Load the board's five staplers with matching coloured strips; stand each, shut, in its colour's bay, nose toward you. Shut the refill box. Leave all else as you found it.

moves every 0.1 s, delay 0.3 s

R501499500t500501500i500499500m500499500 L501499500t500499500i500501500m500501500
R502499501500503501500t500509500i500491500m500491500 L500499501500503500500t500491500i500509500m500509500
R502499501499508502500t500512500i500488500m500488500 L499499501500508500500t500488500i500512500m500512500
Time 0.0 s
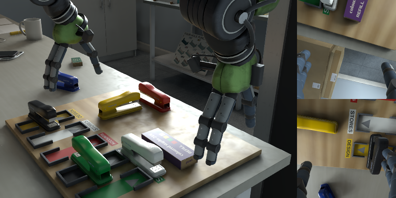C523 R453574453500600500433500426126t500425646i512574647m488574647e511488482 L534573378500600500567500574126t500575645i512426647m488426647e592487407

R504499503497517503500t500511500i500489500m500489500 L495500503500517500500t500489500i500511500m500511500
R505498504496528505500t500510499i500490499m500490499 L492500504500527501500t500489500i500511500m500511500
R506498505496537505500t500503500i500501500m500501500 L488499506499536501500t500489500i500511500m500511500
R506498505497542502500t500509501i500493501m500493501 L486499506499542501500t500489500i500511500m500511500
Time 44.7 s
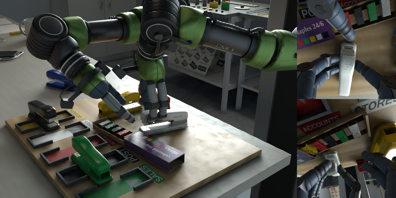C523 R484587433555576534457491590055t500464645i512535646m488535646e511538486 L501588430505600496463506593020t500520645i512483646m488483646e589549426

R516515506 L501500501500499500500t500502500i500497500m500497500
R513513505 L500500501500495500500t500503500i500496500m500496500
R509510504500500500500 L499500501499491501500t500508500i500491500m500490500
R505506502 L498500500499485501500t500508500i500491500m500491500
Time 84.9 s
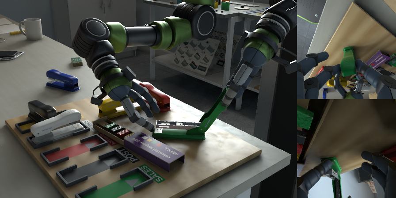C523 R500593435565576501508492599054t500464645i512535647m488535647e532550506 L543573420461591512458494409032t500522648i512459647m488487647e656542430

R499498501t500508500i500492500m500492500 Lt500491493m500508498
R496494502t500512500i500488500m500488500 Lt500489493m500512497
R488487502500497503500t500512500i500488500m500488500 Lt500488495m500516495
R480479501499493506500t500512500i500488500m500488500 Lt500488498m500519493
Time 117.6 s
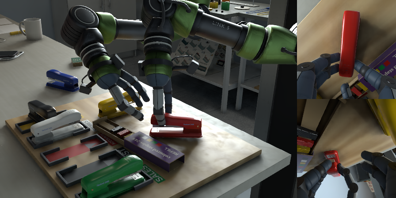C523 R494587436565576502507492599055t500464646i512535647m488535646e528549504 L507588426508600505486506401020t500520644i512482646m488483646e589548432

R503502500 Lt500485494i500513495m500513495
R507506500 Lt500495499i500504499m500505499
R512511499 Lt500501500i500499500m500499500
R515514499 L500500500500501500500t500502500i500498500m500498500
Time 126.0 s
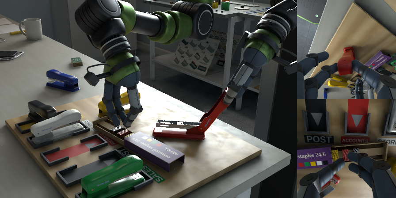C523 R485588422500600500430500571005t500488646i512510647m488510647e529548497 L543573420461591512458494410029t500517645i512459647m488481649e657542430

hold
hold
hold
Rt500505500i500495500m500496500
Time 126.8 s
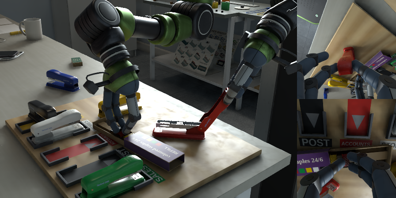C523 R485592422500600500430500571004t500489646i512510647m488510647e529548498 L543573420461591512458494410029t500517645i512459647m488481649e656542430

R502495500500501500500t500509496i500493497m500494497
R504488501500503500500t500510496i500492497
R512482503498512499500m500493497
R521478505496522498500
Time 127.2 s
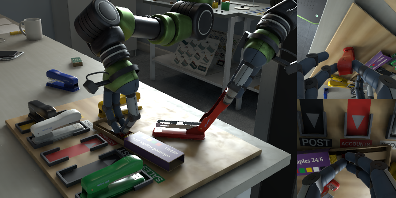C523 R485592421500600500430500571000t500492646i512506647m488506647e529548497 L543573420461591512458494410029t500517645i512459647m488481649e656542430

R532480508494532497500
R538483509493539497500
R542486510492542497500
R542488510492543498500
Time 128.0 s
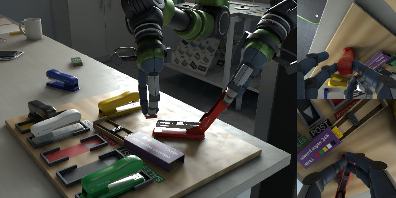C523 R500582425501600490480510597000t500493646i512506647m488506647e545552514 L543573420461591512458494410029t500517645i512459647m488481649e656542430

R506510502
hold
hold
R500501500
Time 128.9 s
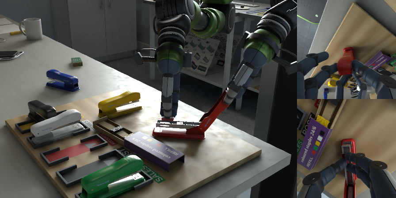C523 R510585427497598483515517597000t500493646i512506647m488506647e553551528 L543573420461591512458494410029t500517645i512459647m488481649e656542430

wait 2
R499501500500499500500
R499502500499498500500
R499503500
R500504501
hold
R500502502
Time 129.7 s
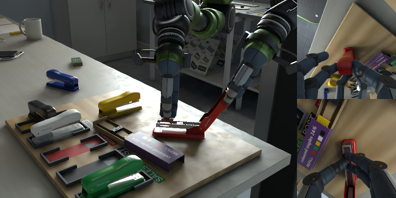C523 R510585426497598482514518597000t500493646i512506647m488506647e553551528 L543573420461591512458494410029t500517645i512459647m488481649e656542430

R500501502
R500501502
R501501501
R500502501
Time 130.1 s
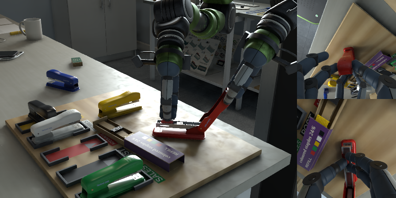C523 R510586427497598482513518597000t500493646i512506647m488506647e554551529 L543573420461591512458494410029t500517645i512459647m488481649e656542430

hold
hold
hold
hold
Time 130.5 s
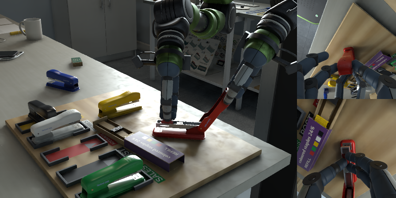C523 R510587427497598482514518597000t500493646i512506647m488506647e554551529 L543573420461591512458494410029t500517645i512459647m488481649e656542430

Rm500493497
Rt500506497i500495497m500496498
Rt500500499i500500499m500501499
Rt500496500i500504500m500504500
Rt500495500i500505500m500505500
hold
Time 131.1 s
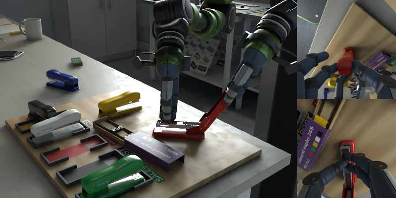C523 R510587427497598482514518597000t500493646i512506647m488506647e554551529 L543573420461591512458494410029t500517645i512459647m488481649e656542430

Rm500502500
Ri500501500
hold
hold
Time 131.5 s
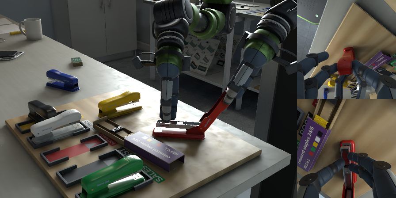C523 R510587427497598482514518597006t500488645i512511647m488511646e554551529 L543573420461591512458494410029t500517645i512459647m488481649e656542430

R501499500
R501494500
R500487500
R500482501
R500481501
R500487501
hold
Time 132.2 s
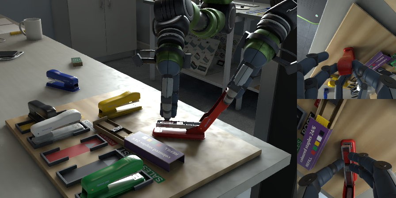C523 R510585427497598482513518597006t500488645i512511647m488511646e554551529 L543573420461591512458494410029t500517645i512459647m488481649e656542430

hold
hold
hold
R498495503501501500500t500492500i500509500m500509500 L494497501499500498500
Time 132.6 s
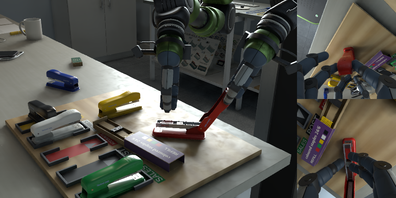C523 R510581427497598482514518597006t500488645i512511647m488511646e553551528 L543573420461591512458494410029t500517645i512459647m488481649e656542430

R495491507501502499500t500483500i500517500m500517500 L488493503499500496500
R487490518503505499500t500481500i500519500m500519500 L477489504499500494500
R478491530504509499500 L469487506499500492500
R469494542506513499500 L462489507498500490500
R463496549507515498500 L459494508498500489500
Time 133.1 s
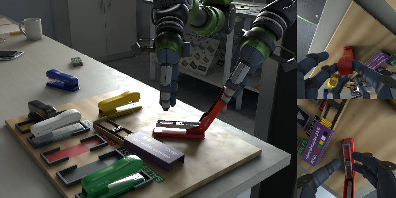C523 R509579428498598483515517597027t500477646i512521647m488521647e553551527 L541572420464592512457495410029t500517645i512459647m488481649e654543429

R460497553508516497500 L459500508498500488500
R460497553508517497500 L460506508498500489500
R463497550507516498500 L462512507498499489500
R467497545507514498500 L464517506498499490500
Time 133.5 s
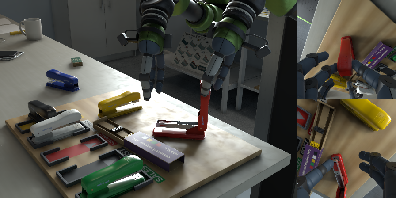C523 R499577442497599489529511595047t500467645i512531647m488531646e556551528 L529569422474596510457498410029t500517645i512459647m488481649e633550429

R474498535505510499500 L467522505498500490500
R482498525504507499500 L471526505499500490500
R490499514 L477526504499500491500
R496499507502502500500 L484523503499500493500
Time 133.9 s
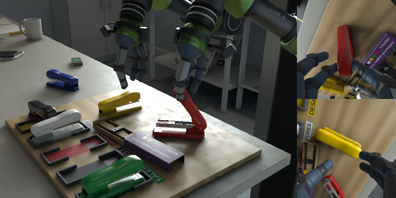C523 R486576458500600497545502589047t500467645i512531647m488531646e558551526 L517573424487599508458502409029t500517645i512459647m488481649e613552430

R500500502501501500500 L490519502499500495500
L493515501499500496500
L495513501499500497500
R501499500 L497512501500500497500
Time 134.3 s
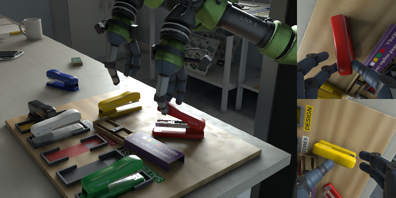C523 R483576463501600500549500587047t500467645i512531647m488531646e557551524 L509582425498600507458505410029t500517645i512459647m488481649e601551431

L498511501500500498500
L498510500500500498500
L499507500
hold
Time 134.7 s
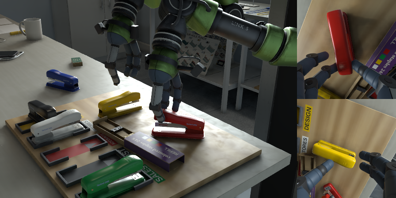C523 R483576463501600500550499587047t500467645i512531647m488531646e557551524 L508586426502600506458506410029t500517645i512459647m488481649e598550431

hold
hold
hold
hold
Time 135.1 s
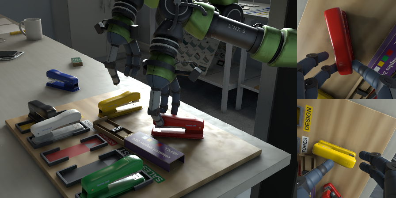C523 R483576463501600500550499587047t500467645i512531647m488531646e557551524 L507589426503600506458507410029t500517645i512459647m488481649e597550431

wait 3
Lt500501500m500507498
Lt500499500m500501500
Lt500501500i500498500m500498500
Lt500501500i500497500m500496500
Lt500503500i500495500m500496500
Lt500510500m500493499
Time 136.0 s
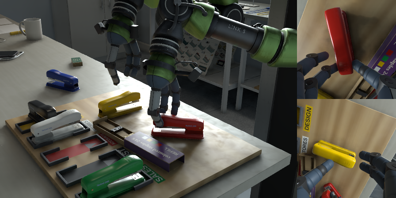C523 R483576463501600500550499587047t500467645i512531647m488531646e557551524 L507589426503600506458507410031t500518645i512459647m488481649e597550431

Lt500511500i500499500m500491498
Lt500508500i500502500m500494498
Lt500503500i500505500
Li500506500m500500499
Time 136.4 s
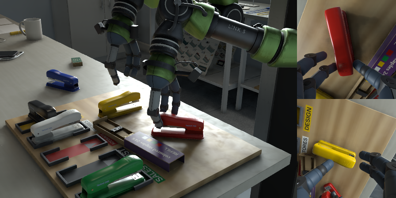C523 R483576463501600500550499587047t500467645i512531647m488531646e557551524 L507589426503600506458507410037t500520645i512456647m488477649e597550431

Li500507500
Li500507500
Li500508500
Li500508500
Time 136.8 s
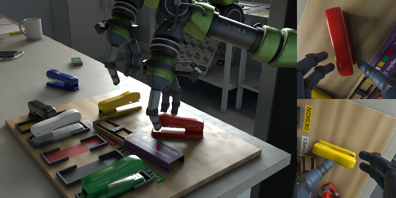C523 R483576463501600500550499587047t500467645i512531647m488531646e557551524 L507589426503600506458507410048t500530645i512459647m488471647e597550431

Li500507500
hold
L501499500500497500500i500502500
L502499501499494500500
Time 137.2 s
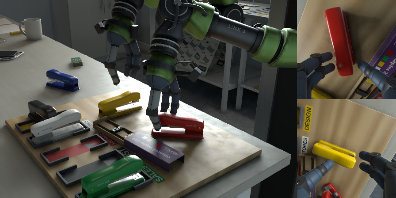C523 R483576463501600500550499587047t500467645i512531647m488531646e557551524 L507589426503600506458507410043t500530645i512467647m488471647e597550431

L503498501499488500500
L505497502499482500500
L506497501499480501500
L505497502499481501500
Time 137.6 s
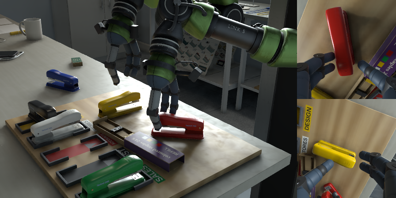C523 R483576463501600500550499587047t500467645i512531647m488531646e557551524 L507589426503600506460507408041t500530645i512471647m488471647e597550431

L504498501499486500500
hold
hold
L501499500
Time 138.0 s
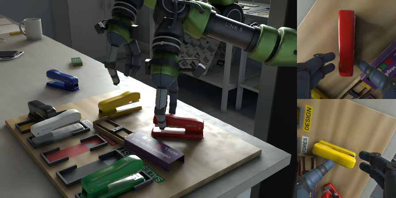C523 R483576463501600500550499587047t500467645i512531647m488531646e557551524 L508588426502600505477505403041t500530645i512471647m488471647e595550432

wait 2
Lt500496500i500505500m500505500
hold
Lt500496500i500505500m500505500
Lt500496500i500505500m500505500
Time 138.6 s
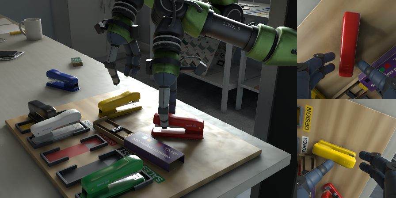C523 R483576463501600500550499587047t500467645i512531647m488531646e557551524 L509588426501600505487505401041t500530645i512471647m488471647e594550432

Lt500496500i500505500m500505500
Lt500496500i500505500m500505500
Lt500496500i500505500m500505500
Lt500496500i500505500m500505500
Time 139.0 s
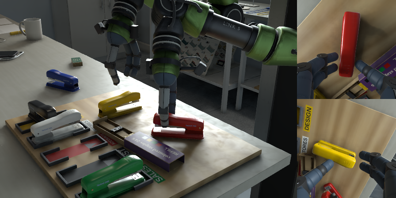C523 R483576463501600500550499587047t500467645i512531647m488531646e557551524 L509588426501600505486505401030t500524645i512477647m488478647e594550432

Lt500499500i500501500m500501500
Lt500492497i500507497m500507497
Lt500484494i500513495m500513495
Lt500478490i500517493m500518493
hold
Li500517493
L501496500500499501500m500518493
L501490500500498502500t500480492
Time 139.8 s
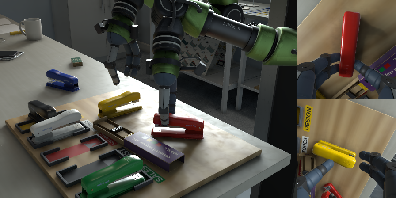C523 R483576463501600500550499587047t500467645i512531647m488531646e557551524 L509588426501600505486505401020t500520645i512482646m488482646e594550432

L499484499501493507500
L497481498502484515500
R502499500 L494482497503475521500
L492486496505469525500
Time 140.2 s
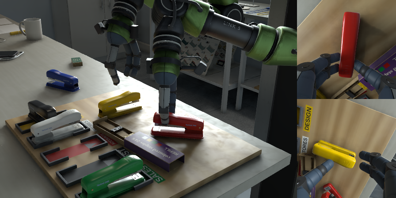C523 R483576463501600500550499587047t500467645i512531647m488531646e557551524 L509587426501600505487505401020t500519644i512482646m488482646e594550432

L490489496507466527500
L490491496510465527500
L489491495513464526500
L488492495516464524500
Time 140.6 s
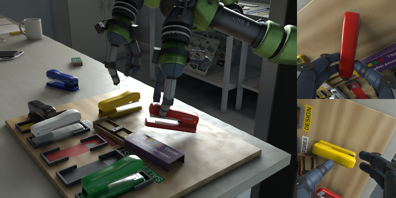C523 R483576463501600500550499587047t500467645i512531647m488531646e557551524 L506581426479598505510508401020t500519644i512482646m488482646e599551431

L487493495519463521500
L486493495521463518500
L486494495524463516500
L485494495525464514500
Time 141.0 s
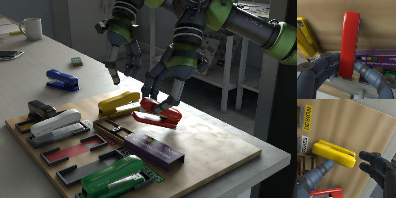C523 R483576463501600500550499587047t500467645i512531647m488531646e557551524 L502578424449586503543528414020t500519644i512482646m488482646e605551430

L485495495527464512500
L484495495528465511500
L484496495530465509500
L484496495531466507500
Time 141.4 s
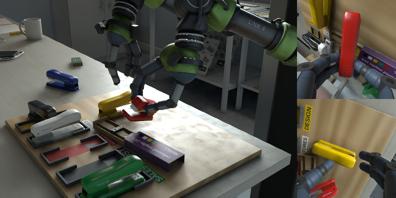C523 R483576463501600500550499587047t500467645i512531647m488531646e557551524 L497577423434575499562554443020t500519644i512482646m488482646e605551430

L484496495531466504500
L483497494531466501500
L483497494531466497500
L483498495530466493500
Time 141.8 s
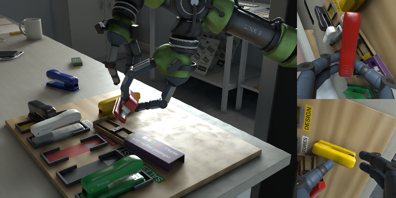C523 R483576463501600500550499587047t500467645i512531647m488531646e557551524 L490575421427568493568573498020t500519644i512482646m488482646e601551429

L483499495528466489500
L483499495527465486500
L483500495525465483500
L483500495523465481500
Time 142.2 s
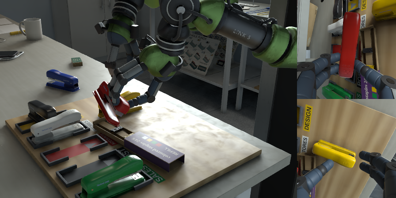C523 R483576463501600500550499587047t500467645i512531647m488531646e557551525 L484575419431572489559564549020t500519644i512482646m488482646e594550427

L484501495520465479500
L484501496518464477500
L484502496515464476500
L484502495513463476500
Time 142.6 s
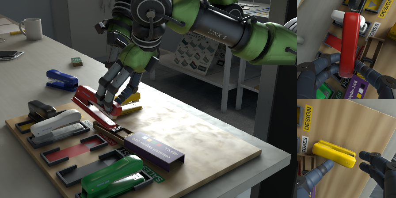C523 R483576463501600500550499587047t500467645i512531647m488531646e557551525 L479576417451586488541535584020t500519644i512482646m488482646e581546423

L484503495511461477500
L483504495509459480500
L484505495507458485500
L484507495505459489500
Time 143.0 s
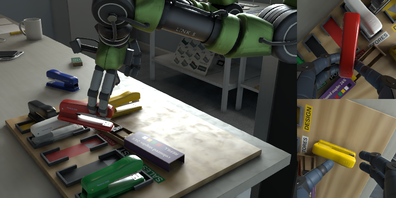C523 R483576463501600500550499587047t500467645i512531647m488531646e557551525 L474577415481598491508511599020t500519644i512482646m488482646e566538420

L487506496503464493500
L490505497501472496500
L494503498500482499500
L497501499500490500500
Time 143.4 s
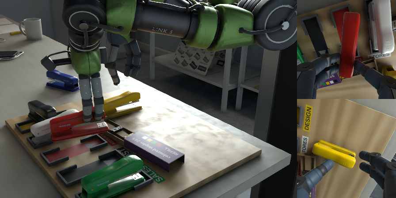C523 R483576463501600500550499587047t500467645i512531647m488531646e557551525 L469579414502600496469504595020t500519644i512482646m488482646e557532417

L500500500500496501500
L501499500
hold
hold
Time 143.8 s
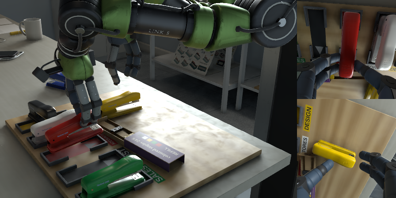C523 R483576463501600500550499587047t500467645i512531647m488531646e557551525 L466581413508600500441505581020t500519644i512482646m488482646e556531417

L502500499502500503500
L503501498503499504500
L504504498505499506500
L504506498505499506500
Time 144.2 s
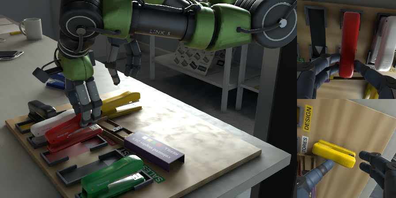C523 R483576463501600500550499587047t500467645i512531647m488531646e557551525 L465581413508600500440505580020t500519644i512482646m488482646e556531417

L503508498504500505500
L501508499
L500506499501500501500
L498503498
